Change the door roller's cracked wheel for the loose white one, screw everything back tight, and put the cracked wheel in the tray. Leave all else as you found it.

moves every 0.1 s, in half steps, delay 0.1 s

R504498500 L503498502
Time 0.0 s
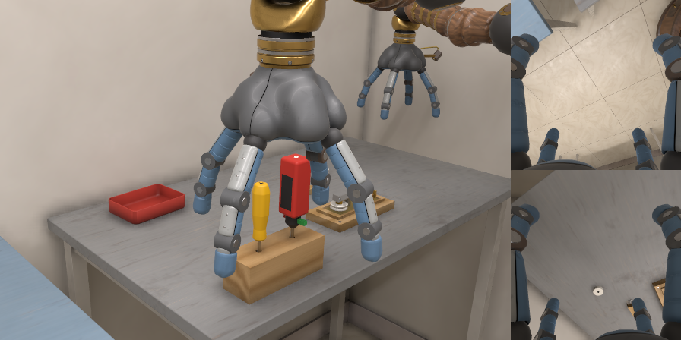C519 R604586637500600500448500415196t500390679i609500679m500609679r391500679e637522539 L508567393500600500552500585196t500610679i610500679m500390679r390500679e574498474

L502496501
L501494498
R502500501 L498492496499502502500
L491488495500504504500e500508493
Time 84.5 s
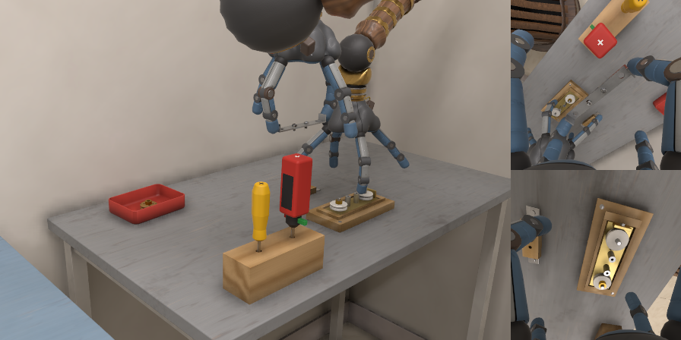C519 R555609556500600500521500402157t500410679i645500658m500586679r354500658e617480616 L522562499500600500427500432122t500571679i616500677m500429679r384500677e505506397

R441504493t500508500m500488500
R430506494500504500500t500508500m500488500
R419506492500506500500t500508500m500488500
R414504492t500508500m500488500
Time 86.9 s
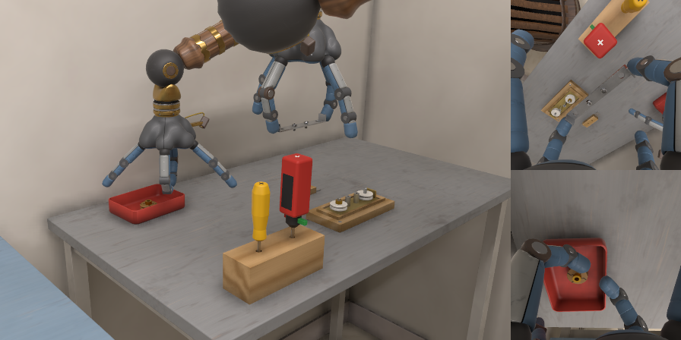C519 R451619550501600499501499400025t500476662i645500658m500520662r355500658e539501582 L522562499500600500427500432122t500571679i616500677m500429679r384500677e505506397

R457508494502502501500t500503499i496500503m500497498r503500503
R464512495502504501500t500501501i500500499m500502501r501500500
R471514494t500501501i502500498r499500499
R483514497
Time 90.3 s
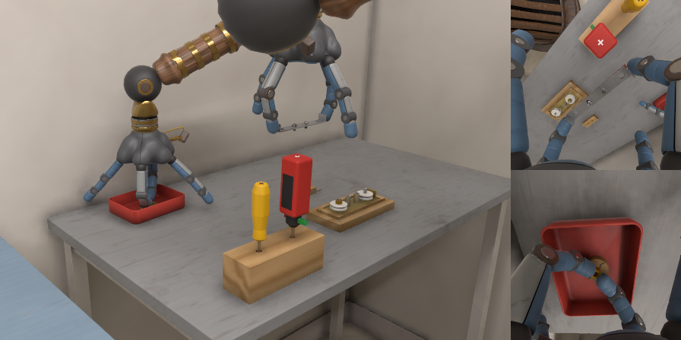C519 R440627549500600500498500400009t500486662i640500662m500514662r360500663e531508569 L522562499500600500427500432122t500571679i616500677m500429679r384500677e505506397

Ri492500505
Ri492500505r503500502
R503496499i493500505r503500502
R503492499
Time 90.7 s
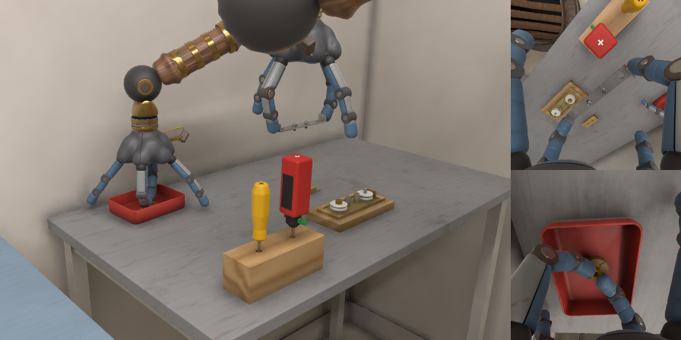C519 R440627549500600500498500400009t500486662i630500669m500514662r366500668e531508569 L522562499500600500427500432122t500571679i616500677m500429679r384500677e505506397

R502484497i496500503r503500502
R505470496
R510454499t500503498i497500502m500495497r504500503
R530442501i496500502r505500503
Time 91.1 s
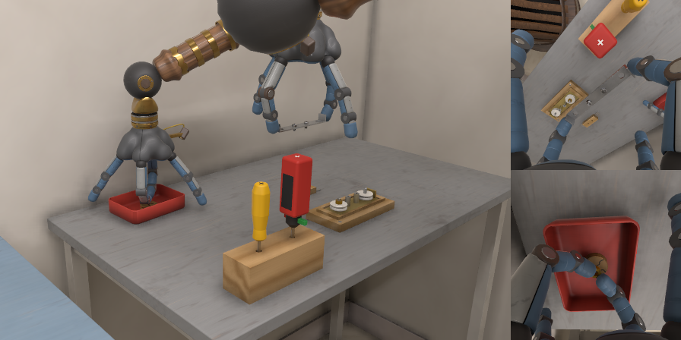C519 R440624549500600500499500400009t500486662i625500673m500514662r370500670e531506571 L522562499500600500427500432122t500571679i616500677m500429679r384500677e505506397

R550440502e527462553
R567454504500498500500i497500501r501500500
R579470504498496499500i497500501r502500501
R589484503498496499500i496500502r504500502
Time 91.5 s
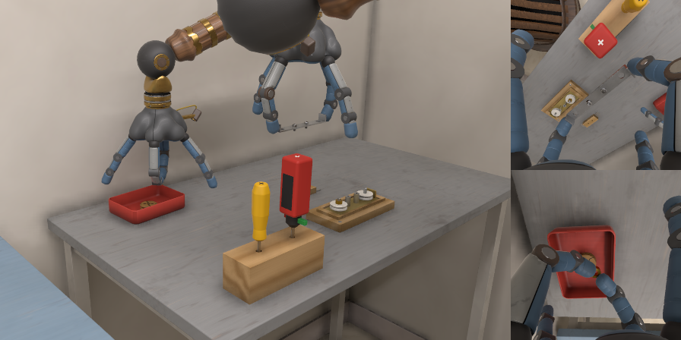C519 R449613550499600501499501400009t500486662i621500675m500514662r374500673e539498583 L522562499500600500427500432122t500571679i616500677m500429679r384500677e505506397

R595492504i496500502r505500503e557490549
R604496505499496497500e561488547
R606494504499496497500e566492546
R608496505499496497500e565490543
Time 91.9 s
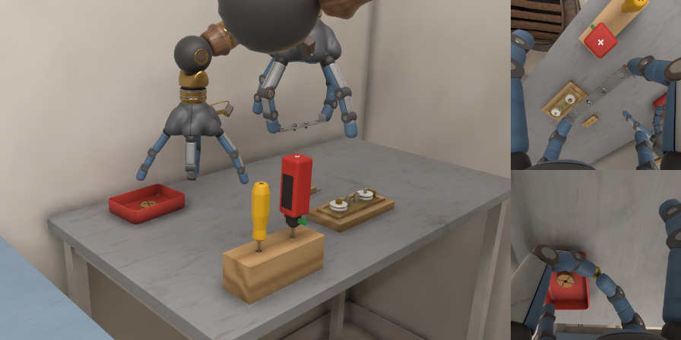C519 R469611551499600500502500400009t500486662i617500677m500514662r378500675e553495596 L522562499500600500427500432122t500571679i616500677m500429679r384500677e505506397

R608496505499496497500
R607494507501496498500
R608496505500496500500
R608496505498496499500e572486531
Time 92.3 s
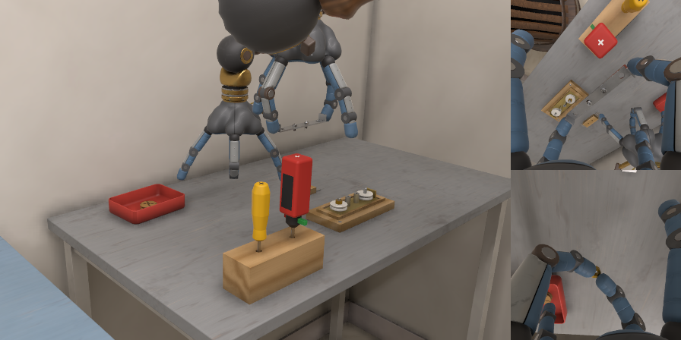C519 R492610552499600501505501400009t500486662i616500677m500514662r379500675e570492605 L522562499500600500427500432122t500571679i616500677m500429679r384500677e505506397

R608496505499496497500
R606496504499496497500
R606496504499496497500
R607494507501496498500
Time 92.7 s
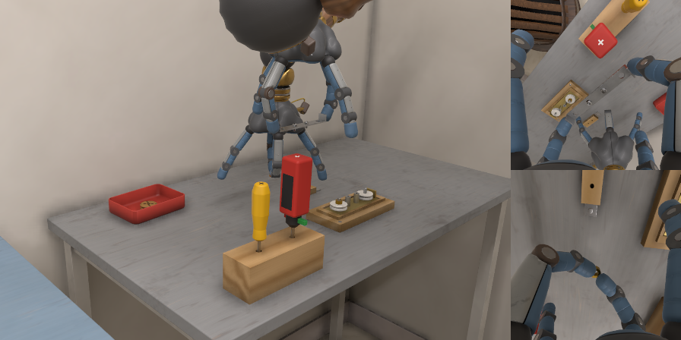C519 R516610554499600500508500400009t500486662i616500677m500514662r379500675e587489612 L522562499500600500427500432122t500571679i616500677m500429679r384500677e505506397

R607494507501496498500
R606496504498496499500
R604496505498496499500
R593496503501496498500
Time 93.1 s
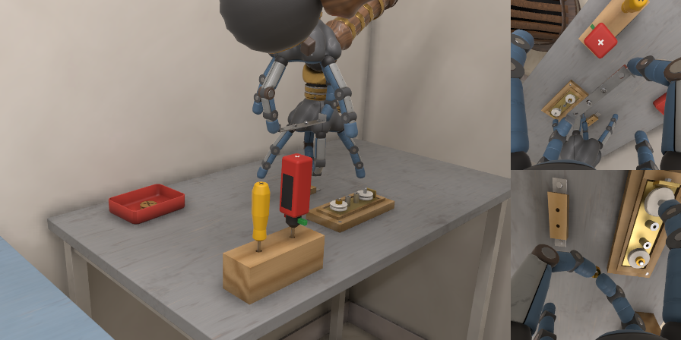C519 R539609555499600500511500401009t500486662i616500677m500514662r379500675e606485615 L522562499500600500427500432122t500571679i616500677m500429679r384500677e505506397

R578498502
R568500503501498498500
R565504503
R562514501500496500500
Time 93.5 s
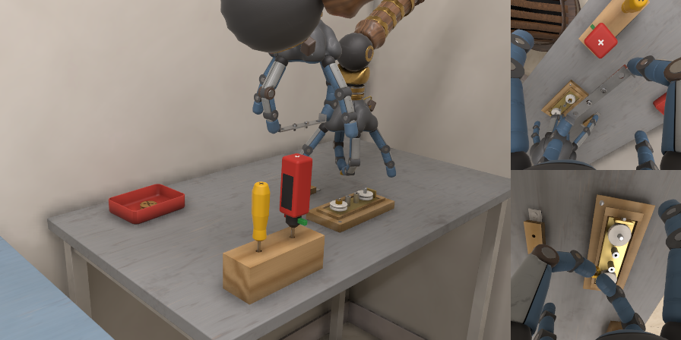C519 R556609556499600500513500401009t500486662i616500677m500514662r379500675e621482616 L522562499500600500427500432122t500571679i616500677m500429679r384500677e505506397

R555522502
R538528502
R521530500499500497500
R508520498
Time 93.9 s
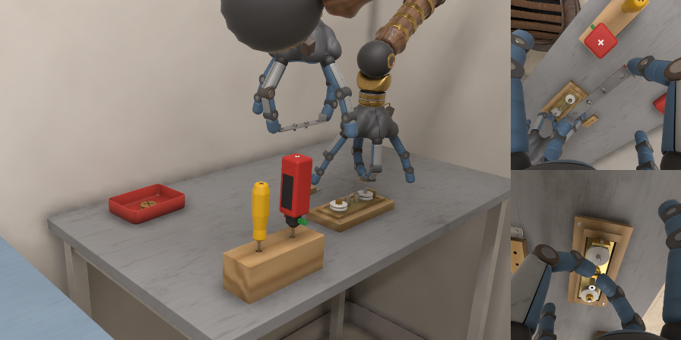C519 R568613557499600500515500401009t500486662i616500677m500514662r379500675e630482615 L523562499500600500427500432122t500571679i616500677m500429679r384500677e505506397

hold
hold
hold
R504500500
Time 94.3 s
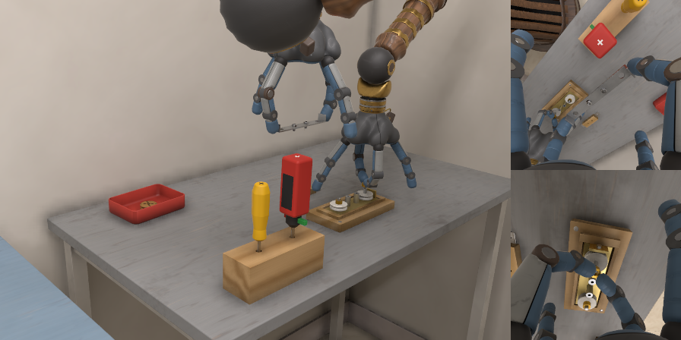C519 R568616557500600500515500401009t500486662i616500677m500514662r379500675e630484615 L522562499500600500427500432122t500571679i616500677m500429679r384500677e505506397

R504504500
R503504499
hold
hold
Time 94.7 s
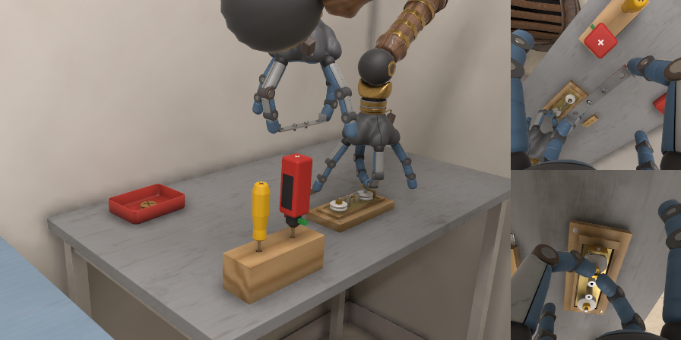C519 R569617557500600500515500401009t500486662i616500677m500514662r379500675e630484614 L522562499500600500427500432122t500571679i616500677m500429679r384500677e505506397

hold
R502502497
R500504496
R499506497
R501508498
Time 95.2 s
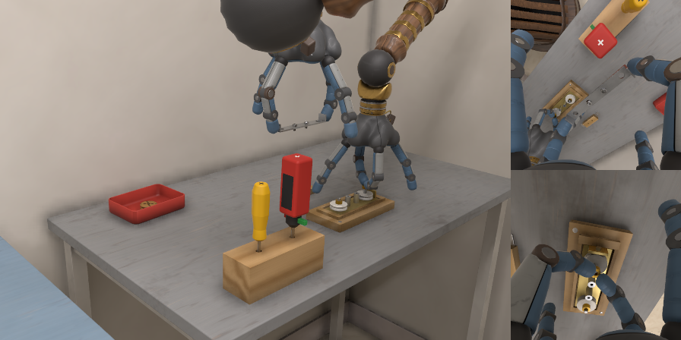C519 R569617557500600500515500401009t500486662i616500677m500514662r379500675e629485614 L522562499500600500427500432122t500571679i616500677m500429679r384500677e505506397

R502512497
R502512497
R501508498
hold
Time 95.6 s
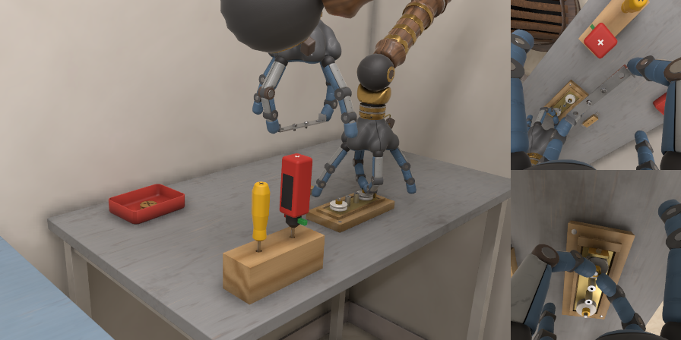C519 R568620557500600500515500401009t500486662i616500677m500514662r379500675e629487614 L522562499500600500427500432122t500571679i616500677m500429679r384500677e505506397

R503498499502500501500
hold
hold
hold
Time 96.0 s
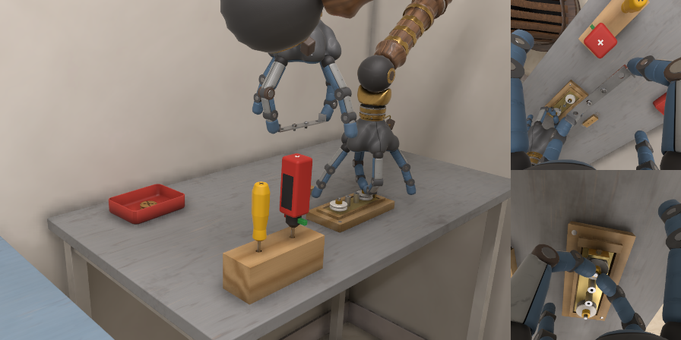C519 R568620557500600500515500401009t500486662i616500677m500514662r379500675e629487614 L522562499500600500427500432122t500571679i616500677m500429679r384500677e505506397

hold
R501500498
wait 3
Rt500502499m500498499
Rt500500501m500499500
Rt500499500m500501500
Rt500498500m500502500
Rt500497500m500503500
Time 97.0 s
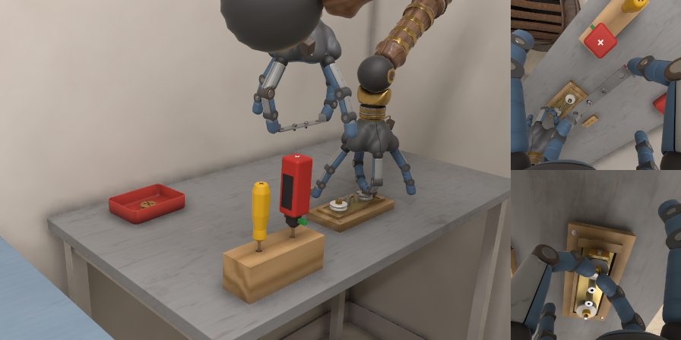C519 R568620557500600500515500401009t500486662i616500677m500514662r379500675e629487614 L522562499500600500427500432122t500571679i616500677m500429679r384500677e505506397

Rt500493500i511500494m500507500r491500494
Rt500493500i517500490m500507500r486500491
Ri522500486r485500490
Ri518500488m500503501r484500489
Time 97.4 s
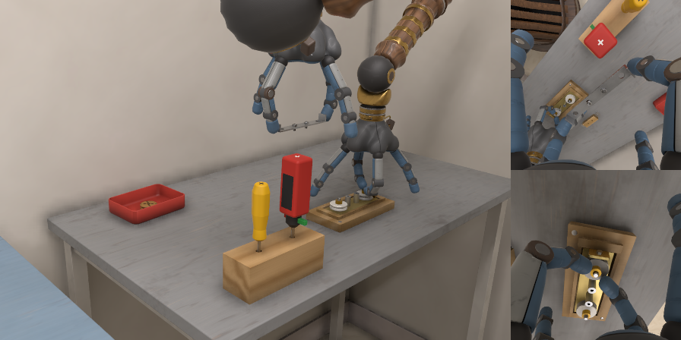C519 R568621557500600500515500401023t500478663i629500670m500521662r369500669e629487614 L522562499500600500427500432122t500571679i616500677m500429679r384500677e505506397

Ri512500491r488500491
R504492498i506500495
R504482498i502500498r497500497
R501470498i505500496r499500499
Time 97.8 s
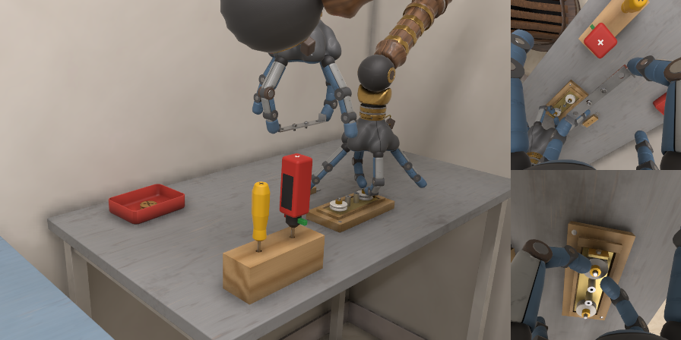C519 R569620557500600500515500401026t500477663i642500661m500523663r355500659e629487614 L522562499500600500427500432122t500571679i616500677m500429679r384500677e505506397

R501458498e504472505
R501458498i503500497r499500499
R502468497
R502480497
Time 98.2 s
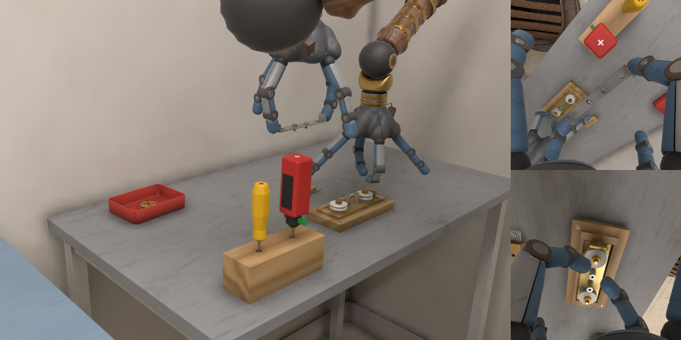C519 R568612557500600500515500401026t500477663i646500658m500523663r355500658e631481615 L522562499500600500427500432122t500571679i616500677m500429679r384500677e505506397

hold
hold
hold
R500494516 L511510509
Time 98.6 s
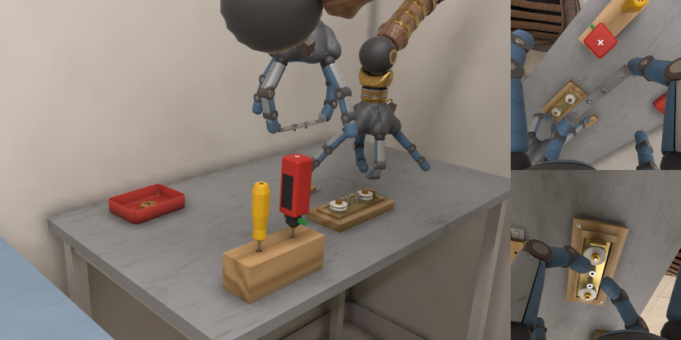C519 R568610557500600500515500401026t500477663i646500657m500523663r354500658e631479615 L522562499500600500427500432122t500571679i616500677m500429679r384500677e505506397

R496490539 L523526525
R490486564 L536544542
R488482583 L544556556
R486480596 L550564564502500501500e524522565
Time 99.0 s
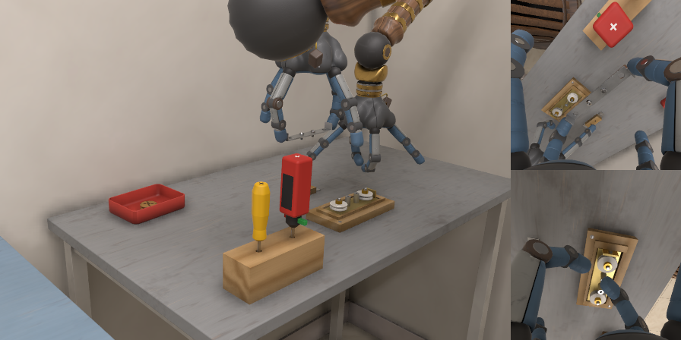C519 R567608568500600500515500401026t500477663i646500657m500523663r354500658e631473616 L528569506501600500427500431122t500571679i616500677m500429679r384500677e507509403

R485478600 L552568565e530522568
R484478595 L552568565e534526569
R487478585 L552568565e537526571
R490484564 L552568565e542524571
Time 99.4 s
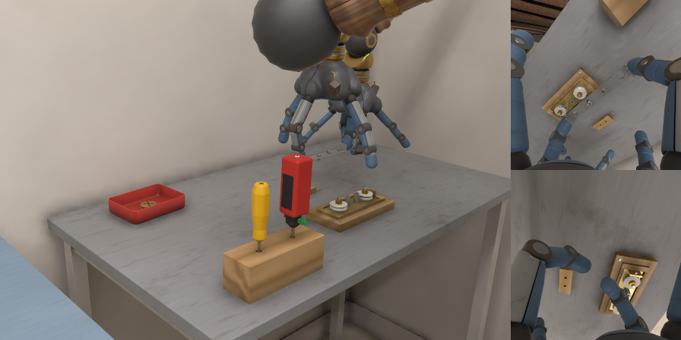C519 R563604589500600500515500401026t500477663i646500657m500523663r354500658e629458616 L538585521500600499427500431122t500571679i616500677m500429679r384500677e514514418

R495488541 L554568566e546522571
R499494518 L554568566e550520573
L554566566
L549562563503498502500
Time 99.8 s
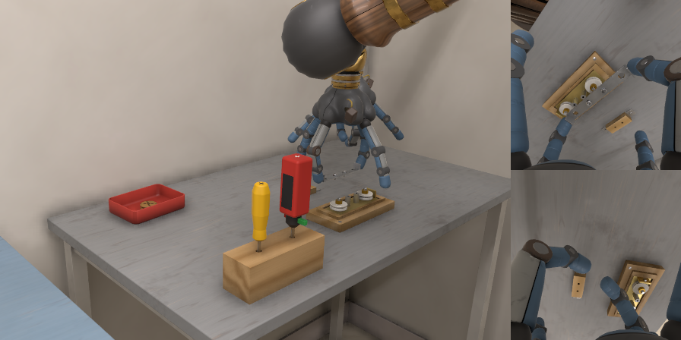C519 R562602597500600500515500401026t500477663i646500657m500523663r354500658e627452616 L550600536501600499427500432122t500571679i616500677m500429679r384500677e523519433

L546558557
L535544544
R501498498 L522528529
L511512513
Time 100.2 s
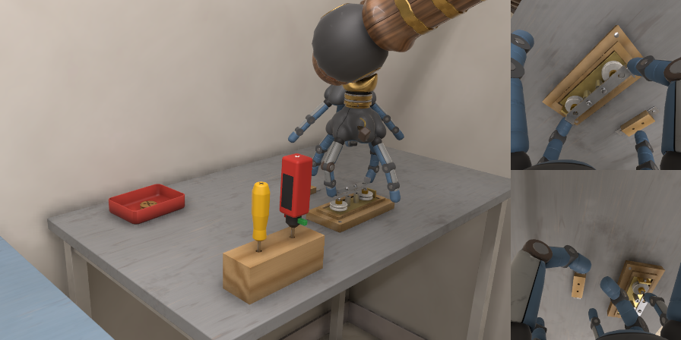C519 R562602597500600500515500401026t500477663i646500657m500523663r354500658e627452616 L558612547500600499428499431122t500571679i616500677m500429679r384500677e535522446

hold
hold
hold
hold
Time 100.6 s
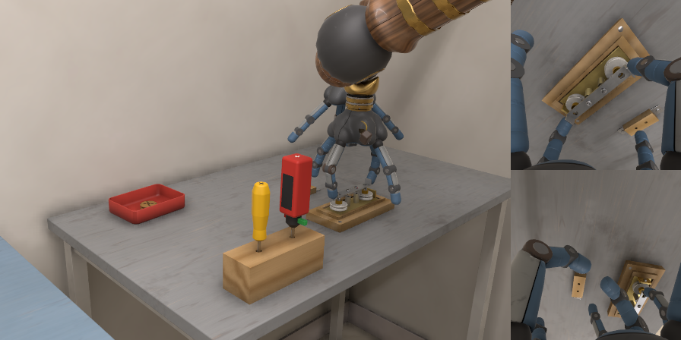C519 R562602597500600500515500401026t500477663i646500657m500523663r354500658e627452616 L559613548500600500428500431122t500571679i616500677m500429679r384500677e537523448

L501500498
L501504498
L501504498
hold
L504500498
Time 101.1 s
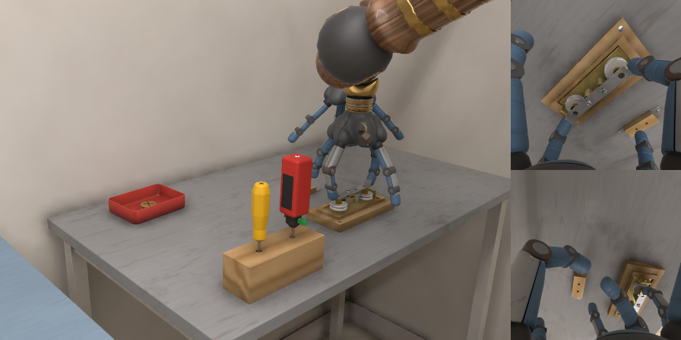C519 R562602597500600500515500401026t500477663i646500657m500523663r354500658e627452616 L559614549500600500428500431122t500571679i616500677m500429679r384500677e537523448

L508500498
L508498498
L505496499
hold
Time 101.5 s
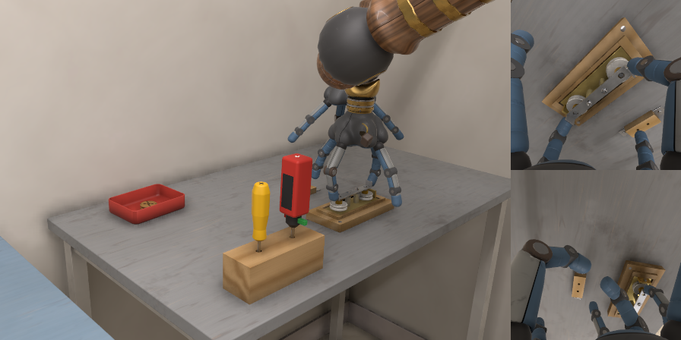C519 R562602597500600500515500401026t500477663i646500657m500523663r354500658e627452616 L559614549500600500428500431122t500571679i616500677m500429679r384500677e537523448

L499498497
L497498498
L497498498
L501498498
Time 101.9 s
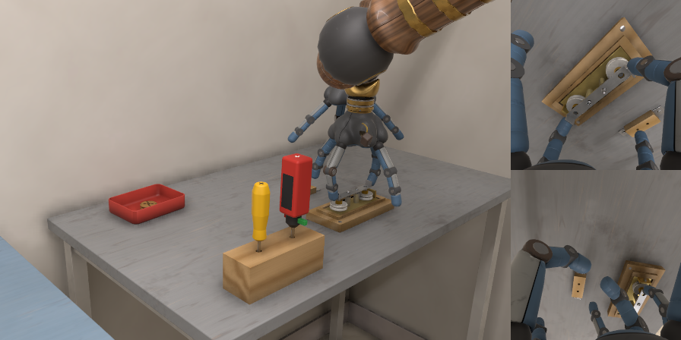C519 R562602597500600500515500401026t500477663i646500657m500523663r354500658e627452616 L559614549500600500428500431122t500571679i616500677m500429679r384500677e537523448

L504498498
L505500499
L504500498
L502500497
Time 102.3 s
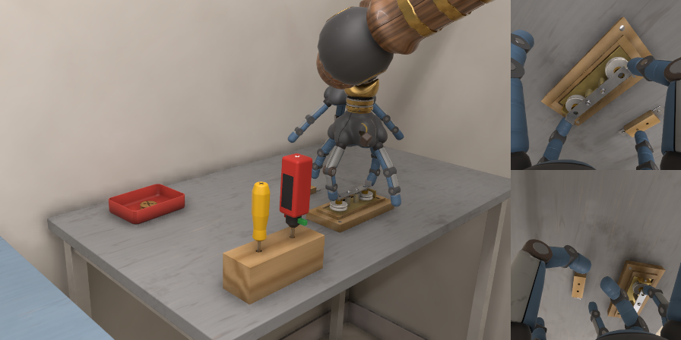C519 R562602597500600500515500401026t500477663i646500657m500523663r354500658e627452616 L559614549500600500428500431122t500571679i616500677m500429679r384500677e537523448

hold
hold
hold
hold
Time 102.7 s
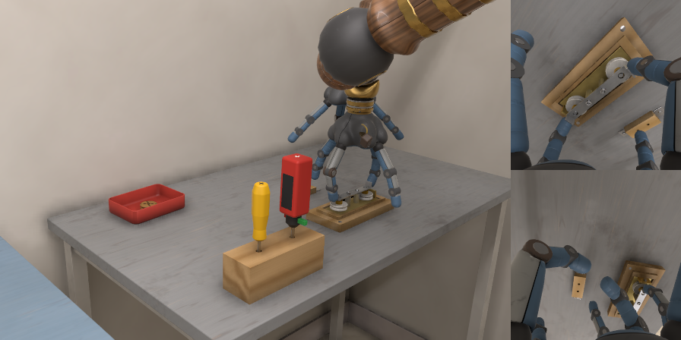C519 R562602597500600500515500401026t500477663i646500657m500523663r354500658e627452616 L559615549500600500428500431122t500571679i616500677m500429679r384500677e537524448

L501500498
L503504499
hold
L502500497
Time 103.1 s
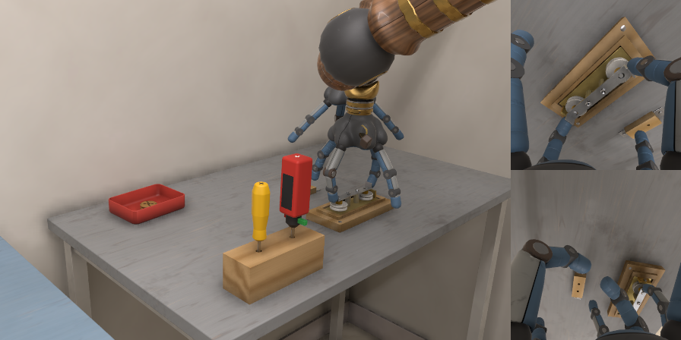C519 R562602597500600500515500401026t500477663i646500657m500523663r354500658e627452616 L559615549500600500428500431122t500571679i616500677m500429679r384500677e538524448

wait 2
Lt500490499m500516498
Lt500497500m500505500
Lt500501500m500499500
Lt500501500m500499500
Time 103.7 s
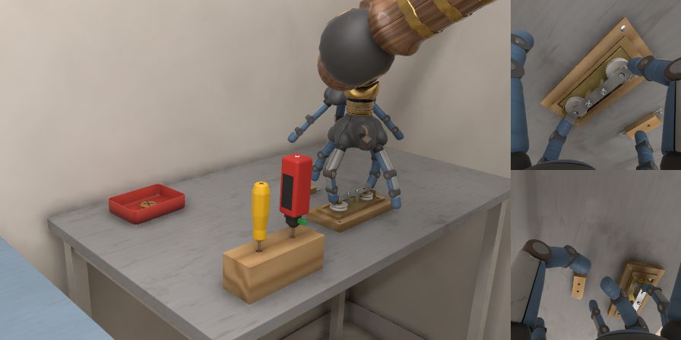C519 R562602597500600500515500401026t500477663i646500657m500523663r354500658e627452616 L559615549500600500428500431123t500572679i616500677m500429679r384500677e538524448

Lt500501500m500498500
Lt500502500m500498500
L503496499
L503486499t500502500i502500499r498500499
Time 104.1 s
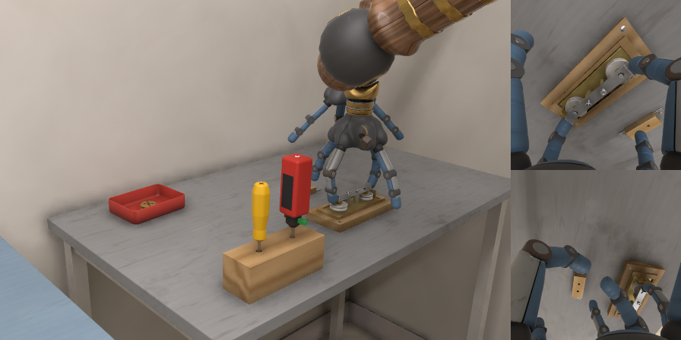C519 R562602597500600500515500401026t500477663i646500657m500523663r354500658e627452616 L559615549500600500428500431128t500574679i616500677m500426679r384500677e538524448

L502474497t500507500i515500492m500493500r485500492e493484508
L502460497t500508500i517500491m500491500r479500489
L499454497t500507500i517500490m500493500r480500488
L501460498i515500489r485500489
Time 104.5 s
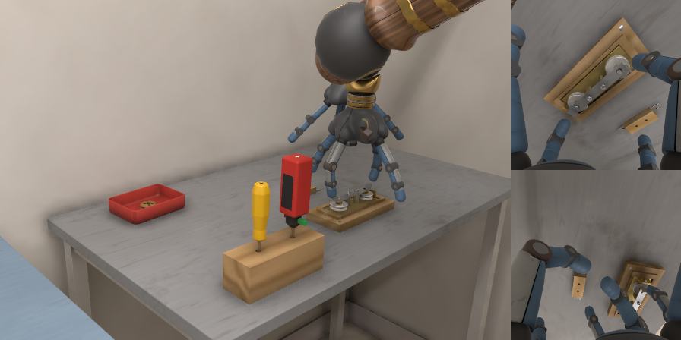C519 R562602597500600500515500401026t500477663i646500657m500523663r354500658e627452616 L559610549500600501428500431140t500580679i628500671m500421679r371500670e536521448

L501470498t500501500i513500490r494500495
Lt500499500r491500492
L502496497r495500496
Lr495500496
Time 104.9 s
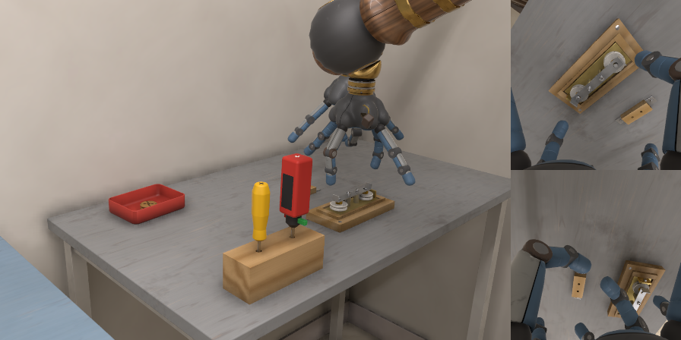C519 R562602597500600500515500401026t500477663i646500657m500523663r354500658e627452616 L559604549500600501428500431146t500583679i644500659m500418679r359500662e534519448

Li501500499r497500497
hold
Lt500504501i496500504m500496501r503500503
Lt500511501i484500511m500487501r513500509
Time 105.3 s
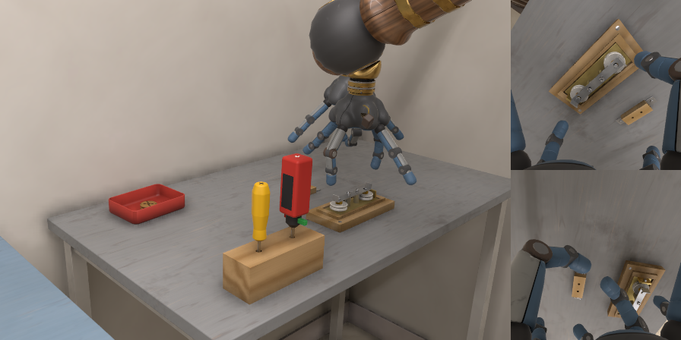C519 R562602597500600500515500401026t500477663i646500657m500523663r354500658e627452616 L559604549500600500428500431146t500583679i645500658m500418679r357500660e534520448

Lt500521501i472500518m500479501r522500514
Lt500518500i470500516m500478499r528500515
Lt500511500r521500510
Lt500508499
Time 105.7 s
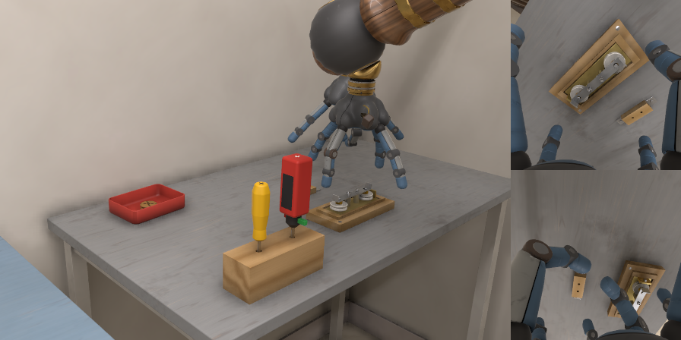C519 R562602597500600500515500401026t500477663i646500657m500523663r354500658e627452616 L559604549500600500428500431188t500603680i620500675m500396680r378500674e534520448

Lt500506498r504500501
Lt500502499
L499496497t500496500i496500501m500503500r503500500
L489488487t500490500i491500500m500508500r508500500
